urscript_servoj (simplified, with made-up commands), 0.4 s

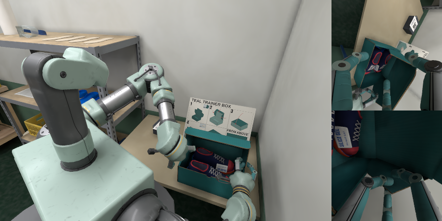R joints 7 2 6 110 56 -46 2, 601 -181 187, 94 33 -6, 20 -42 89, 15, tips 0 8 135, 17 10 147, -15 12 147. L joints 109 -3 -106 129 128 -131 73, 392 31 277, 57 34 -75, 10 88 47, 92, tips 0 54 147, 47 -27 147, -46 -27 147. Torso joints 496. Base. Camera -43 -304 800, 63 59 -51, 68 -74 -1
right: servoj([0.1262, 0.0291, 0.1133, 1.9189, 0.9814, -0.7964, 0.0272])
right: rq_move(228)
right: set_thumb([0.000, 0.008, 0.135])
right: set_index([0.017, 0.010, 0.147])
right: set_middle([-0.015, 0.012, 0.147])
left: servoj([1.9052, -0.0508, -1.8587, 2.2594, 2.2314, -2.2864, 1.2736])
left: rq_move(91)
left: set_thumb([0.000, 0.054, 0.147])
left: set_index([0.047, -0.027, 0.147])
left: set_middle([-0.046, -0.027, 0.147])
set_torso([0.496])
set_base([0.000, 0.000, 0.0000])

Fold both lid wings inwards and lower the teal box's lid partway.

right: servoj([0.1261, 0.0301, 0.1128, 1.9168, 0.9839, -0.7962, 0.0275])
right: rq_move(255)
right: set_thumb([0.000, 0.012, 0.131])
right: set_index([0.018, 0.010, 0.147])
right: set_middle([-0.007, 0.004, 0.142])
left: servoj([1.9966, -0.0150, -1.6600, 2.0220, 2.3031, -2.1491, 1.3778])
left: rq_move(90)
left: set_middle([-0.047, -0.027, 0.147])
set_base([0.000, 0.000, 0.0002])
